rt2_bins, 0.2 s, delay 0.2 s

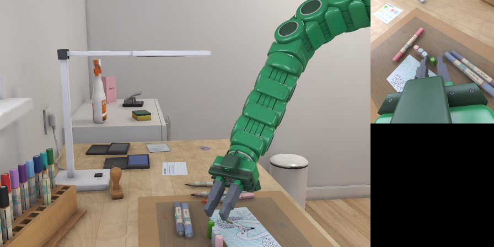R 421 544 53, -8 81 -58, 99 10 0, 24. Camera 6 1177 395, 61 -77 -21, -79 -62 0

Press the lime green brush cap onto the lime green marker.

0 128 131 124 127 128 129 191
